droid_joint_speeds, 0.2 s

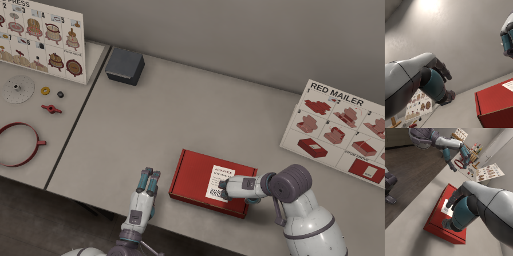R joints 65 42 -37 109 88 -88 -44, 615 -133 960, 0 0 -100, -7 100 0, 38, tips 22 29 153, 30 87 155, 6 87 154. L joints 23 34 -40 142 -55 -69 67, 562 130 994, 81 10 -57, -56 -13 -82, 37, tips 21 -29 153, 30 -86 155, 6 -87 155. Torso joints 472. Base. Camera 325 -127 2194, 35 16 -92, 35 -94 -3

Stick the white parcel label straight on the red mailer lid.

[0.04, 0.19, 0.16, -0.06, 0.22, -0.12, -0.14, 0.68, 0.000, 0.000, 0.000, 0.000, 0.000, 0.000, 0.000, 0.000, 0.000, 0.00, 0.00, 0.00, 0.00, 0.00, 0.00, 0.00, 0.69, 0.000, 0.000, 0.000, 0.000, 0.000, 0.000, 0.000, 0.000, 0.000, 0.000, 0.000, 0.000, 0.00]
